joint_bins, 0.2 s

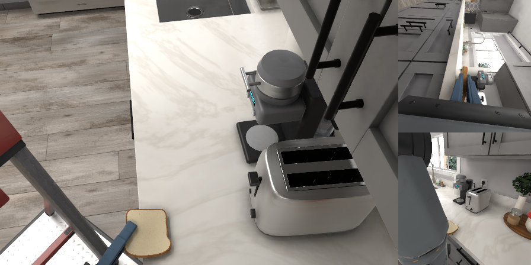R joints 11 51 130 73 90 -85, 388 199 29, -11 99 1, 11 0 99, 9. Torso joints 651. Camera 707 33 862, -34 48 -81, 81 58 0

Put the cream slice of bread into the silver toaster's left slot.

125 111 148 155 131 159 19 128
